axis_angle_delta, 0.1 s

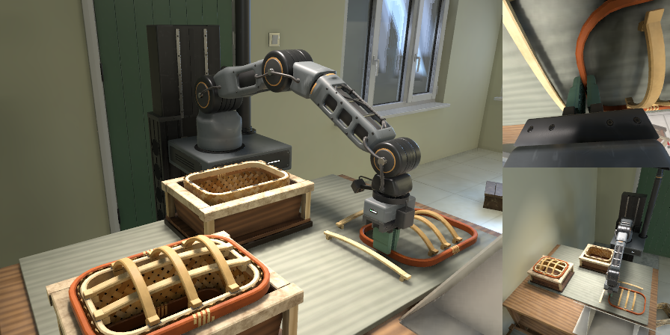R 669 44 34, 0 0 -100, -1 100 0, 7. Base. Camera 1131 -598 455, -79 53 -32, 56 83 0

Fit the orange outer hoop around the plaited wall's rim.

position: 0.0 0.0 0.9; gripper: 0.0
base: 0.0 0.0 0.0
